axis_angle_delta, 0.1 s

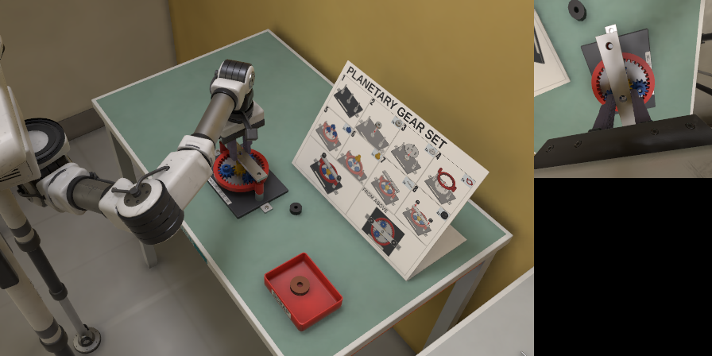R 664 -57 964, 0 0 -100, -99 -15 0, 28. Base. Camera 311 -909 1932, 29 59 -76, 90 -44 0

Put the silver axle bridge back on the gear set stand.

position: 0.0 -0.1 -0.3; rotation: 0.04 0.01 -1.00 0.1; gripper: 0.0
